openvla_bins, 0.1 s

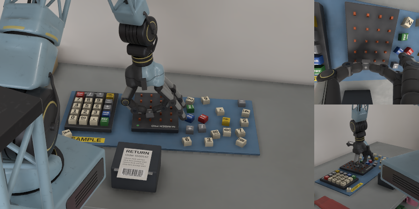R -20 21 1581, 11 81 57, 99 -8 -8, 15, tips 0 -22 158, 30 97 176, 0 16 160, -30 97 176. Camera 998, 3 -81 -58

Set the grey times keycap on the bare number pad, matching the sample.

128 131 129 128 128 128 0 128 128 128 128 128 128 128 128 128 128 128 128
